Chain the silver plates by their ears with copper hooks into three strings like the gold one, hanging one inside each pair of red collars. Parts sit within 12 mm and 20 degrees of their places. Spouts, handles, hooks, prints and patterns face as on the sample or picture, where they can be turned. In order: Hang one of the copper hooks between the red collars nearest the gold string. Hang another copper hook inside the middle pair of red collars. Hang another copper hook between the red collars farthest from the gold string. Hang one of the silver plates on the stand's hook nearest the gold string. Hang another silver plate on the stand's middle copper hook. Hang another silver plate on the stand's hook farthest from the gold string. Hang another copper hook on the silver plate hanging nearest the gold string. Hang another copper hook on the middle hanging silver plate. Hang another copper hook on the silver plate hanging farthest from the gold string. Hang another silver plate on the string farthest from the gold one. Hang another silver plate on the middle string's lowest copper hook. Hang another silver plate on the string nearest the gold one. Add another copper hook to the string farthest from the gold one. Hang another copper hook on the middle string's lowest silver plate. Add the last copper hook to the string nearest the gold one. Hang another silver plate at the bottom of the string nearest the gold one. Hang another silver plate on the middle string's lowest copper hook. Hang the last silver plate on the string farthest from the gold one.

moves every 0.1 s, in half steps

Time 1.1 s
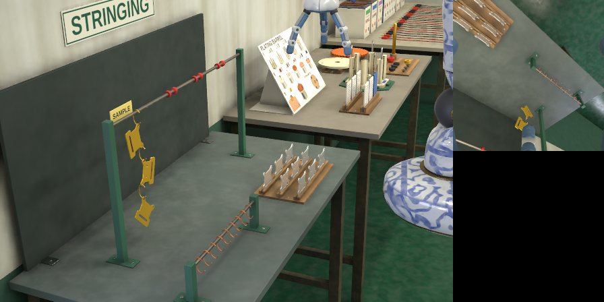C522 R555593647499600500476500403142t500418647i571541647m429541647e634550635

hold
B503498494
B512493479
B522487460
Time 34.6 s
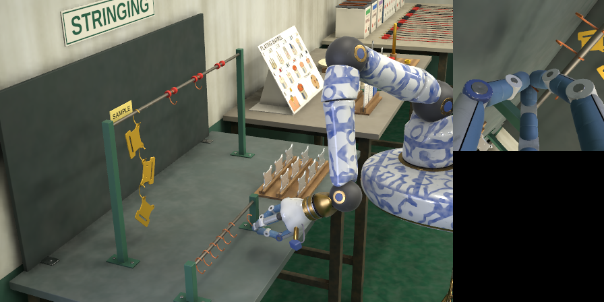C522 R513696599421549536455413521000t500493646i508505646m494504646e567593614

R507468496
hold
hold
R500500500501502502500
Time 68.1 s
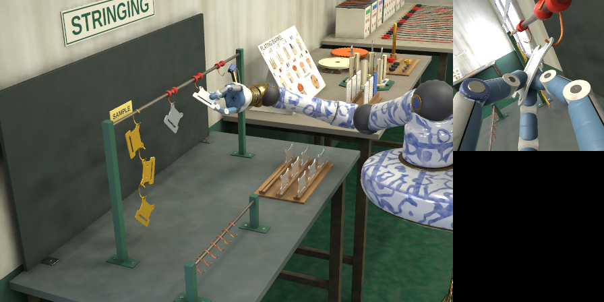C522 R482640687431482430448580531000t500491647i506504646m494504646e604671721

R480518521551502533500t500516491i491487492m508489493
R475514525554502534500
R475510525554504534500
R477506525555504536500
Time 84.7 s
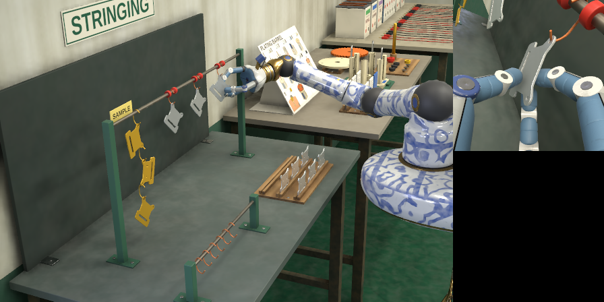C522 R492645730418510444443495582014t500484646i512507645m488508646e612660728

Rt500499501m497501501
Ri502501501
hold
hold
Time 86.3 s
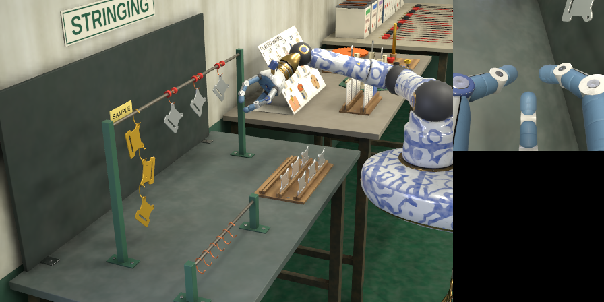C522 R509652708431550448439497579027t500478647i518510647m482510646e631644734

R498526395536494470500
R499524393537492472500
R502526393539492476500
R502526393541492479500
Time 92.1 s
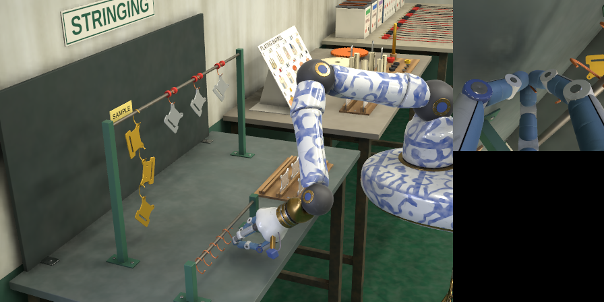C522 R500705596429563533443422527000t500492647i507504647m493504647e551612636

R540474482496500489500
R538460483
R524440486
R509428495
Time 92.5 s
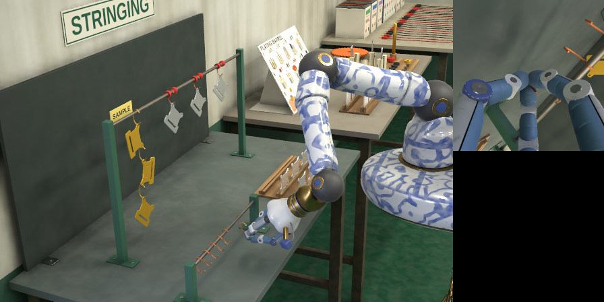C522 R508697592433567531439426528000t500492647i507504647m493504647e553605637

R502448499
R500478500
hold
hold
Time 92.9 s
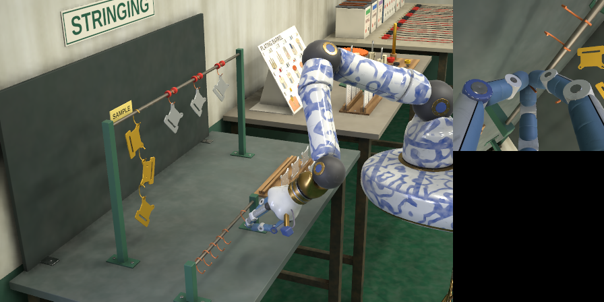C522 R508690592433567532439426528000t500492647i507504647m493504647e555600638

R491474533508494509500
R481448564515488522500e516458537
R476436583517486522500e522448552
R471442583518486515500e527448556
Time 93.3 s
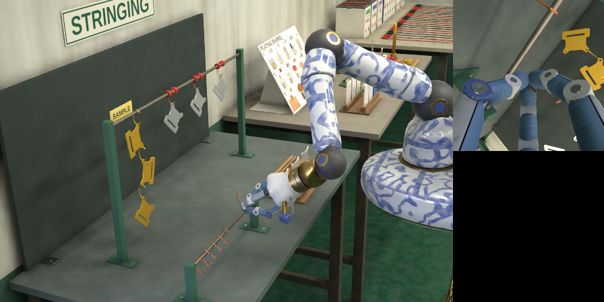C522 R505681602424557532446418518000t500492647i507504647m493504647e558593645

R466448586516488507500e532446560
R463452588514488501500e538448566
R459458590510490494500e541450569
R457462591507494489500e546454568
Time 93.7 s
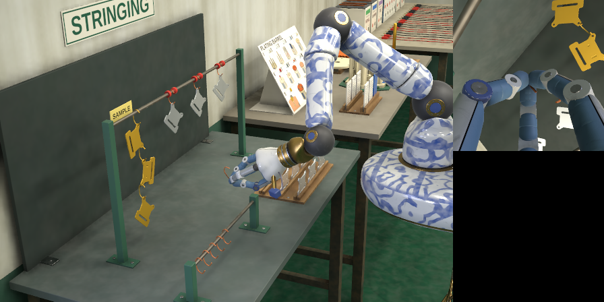C522 R497671620420552530447416505000t500492647i507504647m493504647e565582658

R453462591504496486500e547460563
R453464591500498484500e546466557
R454466593496502484500e543472551
R454464593491508484500e537480545
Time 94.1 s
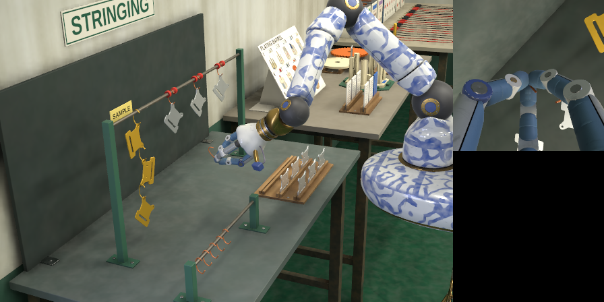C522 R487664640426560529438422504000t500492647i507504647m493504647e575575670

R455462590487512485500e532486540
R455458587483514487500e526492538
R457460582482518492500e517502534
R458464572483518494500e506510531
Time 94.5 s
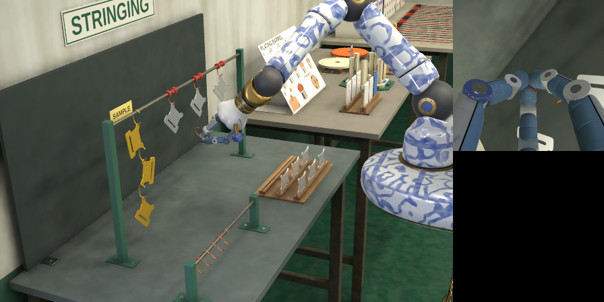C522 R478656658435570529432429519000t500492647i507504647m493504647e580573678

R456472552489512497500
R456480536493506499500
R456488523
R459490517
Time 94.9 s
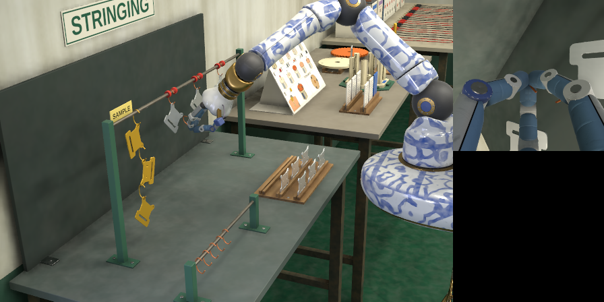C522 R469651667438573528432432527000t500492647i507504647m493504647e578577682

R473494509
hold
hold
hold
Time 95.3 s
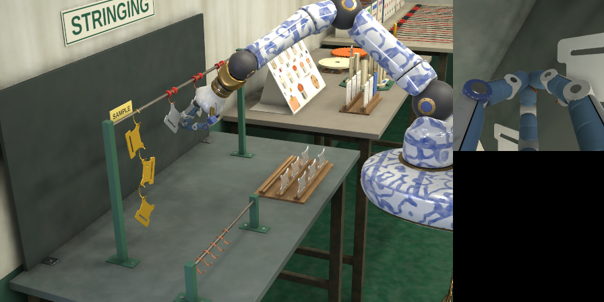C522 R466650668437573528433431527000t500492647i507504647m493504647e576579682

R498496492501510502500
R497494483502518503500
R495494480501514502500
R495494487
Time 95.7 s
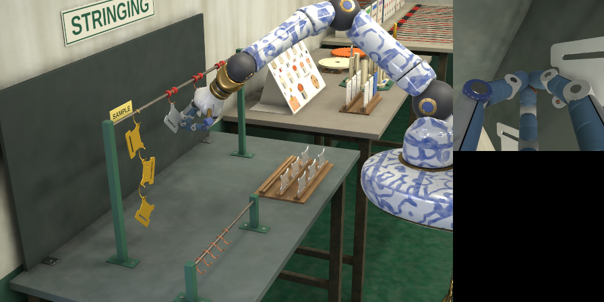C522 R465650665439572533436430532000t500492647i507504647m493504647e574579678

R496494493
R501496493
R503498494
R505500497
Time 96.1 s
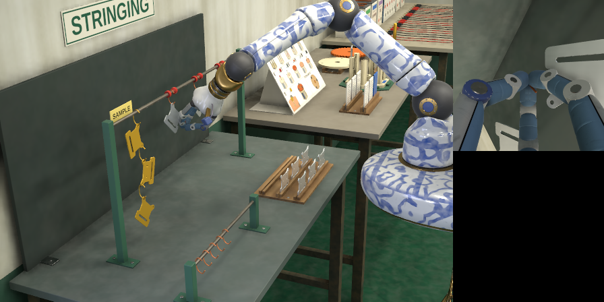C522 R465649664439572534436431533000t500492647i507504647m493504647e573579677

hold
hold
hold
R502500499
R503500498
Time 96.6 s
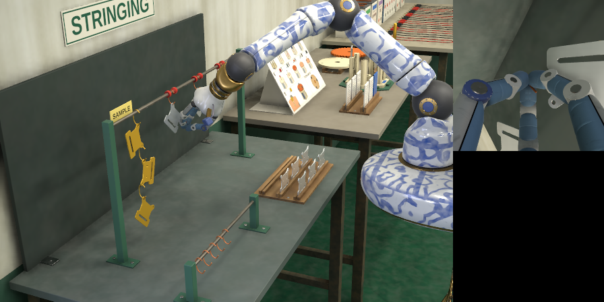C522 R466649664439572534436431533000t500492647i507504647m493504647e573579677

R503500498
R503500498
R505500497
R507500496
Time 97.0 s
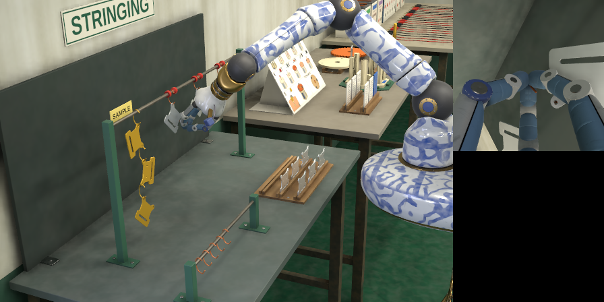C522 R466649663439572534436431533000t500492647i507504647m493504647e574579677

R507498496
R505500497
R503500498
hold
hold
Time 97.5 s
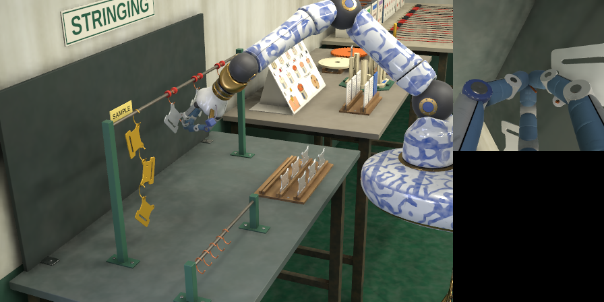C522 R467649663439572534436431533000t500492647i507504647m493504647e574578677

R501504502508502514500
R501510502516502528500
R500512500520500535500
R497512502521500537500e487508489
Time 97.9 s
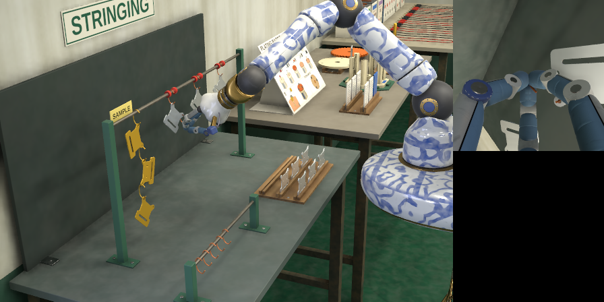C522 R467651663429558540448419526000t500492647i507504647m493504647e574576673

R495512503521500537500
R494512501520498535500i498499499m502499499
R497506499513498523500t500501500i499500500m501500500
Rt500499500i501500500m499500500
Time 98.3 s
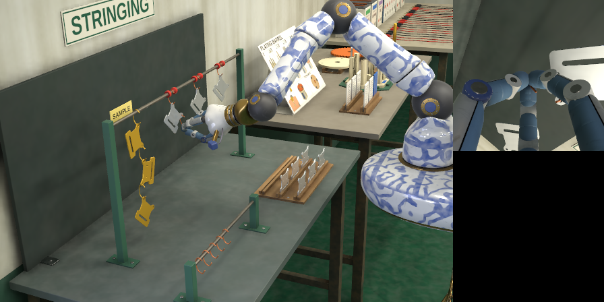C522 R466652664419536546467407515000t500492647i507504647m492504647e570580672

R501500502t500498500i501501500m499501500
Rt500497500i502501500m498501500
Rt500497500i502502500m498502500
Rt500494500i505503500m495503500
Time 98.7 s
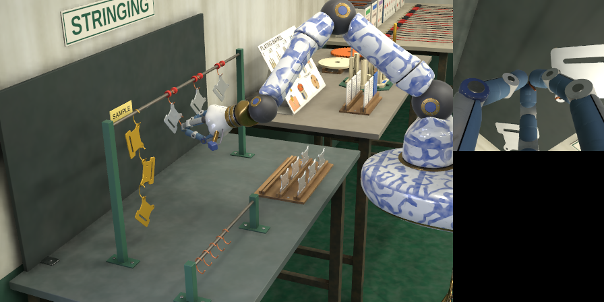C522 R466652664419535546468407514005t500490647i509505647m491505647e570581672

hold
hold
hold
hold
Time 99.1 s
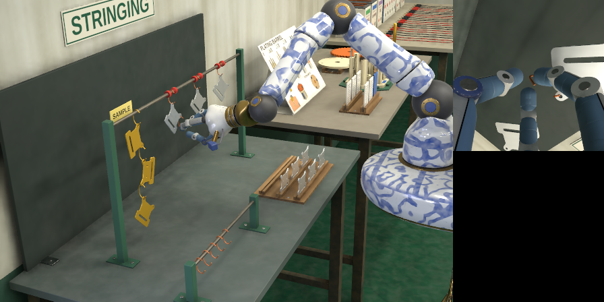C522 R466652664419535546468407515015t500485647i513507647m487508647e570581672

hold
hold
R518500492
R538500483
